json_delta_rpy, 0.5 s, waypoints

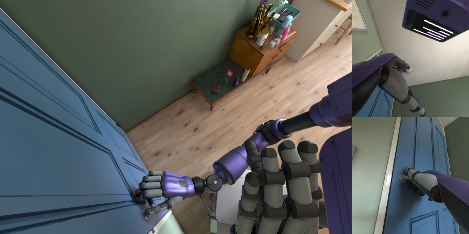R 771 111 932, 74 55 -39, 58 -21 79, 0, tips 112 168 139, 40 140 184, 9 148 194, -23 137 185, -56 120 159. L 442 -82 1501, 25 -93 28, 5 -28 -96, 168, tips 26 19 216, 37 -183 218, 7 -183 219, -22 -184 213, -49 -181 180. Camera 599 28 1867, 12 -39 -91, -98 -18 -5

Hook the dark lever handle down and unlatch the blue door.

{"right": {"position": {"x": -24.6, "y": 21.4, "z": -7.7}, "rotation": {"roll": 12.7, "pitch": 12.6, "yaw": 0.7}, "thumb": {"thumb_x": 0.0, "thumb_y": -1.0, "thumb_z": 0.0}, "index": {"index_x": 0.0, "index_y": -0.1, "index_z": 0.0}, "middle": {"middle_x": -1.0, "middle_y": -2.0, "middle_z": 0.0}, "ring": {"ring_x": 0.0, "ring_y": -0.1, "ring_z": 0.0}, "little": {"little_x": -0.3, "little_y": 0.8, "little_z": -0.6}}, "left": {"position": {"x": -0.2, "y": 0.2, "z": 0.1}, "thumb": {"thumb_x": -0.1, "thumb_y": -0.3, "thumb_z": 0.1}, "index": {"index_x": 0.1, "index_y": 0.2, "index_z": 0.1}, "middle": {"middle_x": 0.0, "middle_y": 0.2, "middle_z": 0.0}, "ring": {"ring_x": -0.1, "ring_y": 0.0, "ring_z": 0.0}, "little": {"little_x": -0.1, "little_y": 0.1, "little_z": 0.1}}}
